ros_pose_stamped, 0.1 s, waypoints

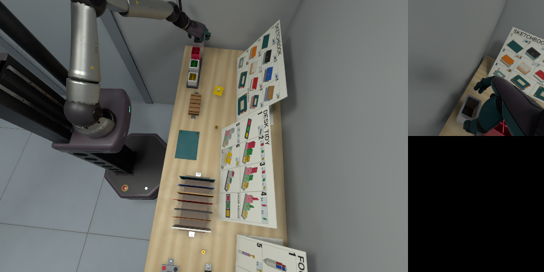R 452 565 112, 1 31 -95, 100 -2 1, 73, tips 15 3 124, 24 91 125, 6 91 125, -10 40 66, -22 39 59. Base. Camera 481 -316 881, 1 36 -93, 100 1 1
pose: {position: {x: 0.4521, y: 0.5654, z: 0.1125}, orientation: {x: -0.707, y: -0.690, z: -0.115, w: 0.107}}
gripper: {position: 0.0726}
thumb: {thumb_x: 0.0147, thumb_y: 0.0030, thumb_z: 0.1241}
index: {index_x: 0.0235, index_y: 0.0907, index_z: 0.1254}
middle: {middle_x: 0.0062, middle_y: 0.0906, middle_z: 0.1250}
ring: {ring_x: -0.0096, ring_y: 0.0402, ring_z: 0.0661}
little: {little_x: -0.0216, little_y: 0.0386, little_z: 0.0592}
base: {forward: 0.0000, left: 0.0000, turn_left: 0.000}

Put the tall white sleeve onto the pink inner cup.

pose: {position: {x: 0.4519, y: 0.5653, z: 0.0880}, orientation: {x: -0.707, y: -0.690, z: -0.114, w: 0.108}}
gripper: {position: 0.0725}
thumb: {thumb_x: 0.0148, thumb_y: 0.0031, thumb_z: 0.1241}
index: {index_x: 0.0235, index_y: 0.0909, index_z: 0.1254}
middle: {middle_x: 0.0061, middle_y: 0.0908, middle_z: 0.1250}
ring: {ring_x: -0.0097, ring_y: 0.0402, ring_z: 0.0662}
little: {little_x: -0.0209, little_y: 0.0380, little_z: 0.0585}
base: {forward: -0.0003, left: 0.0003, turn_left: 0.000}
